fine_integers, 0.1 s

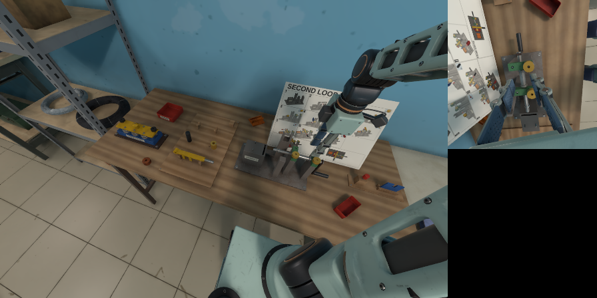R 427 -24 192, 5 0 -100, -99 -13 -5, 36. Base. Camera -11 160 641, 56 21 -80, 34 -94 0
42659,-2394,19161,-23325,20564,-638,3623,0,0,0

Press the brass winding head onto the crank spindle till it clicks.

44712,2300,19594,-24289,18652,-1558,5024,-6,-5,0
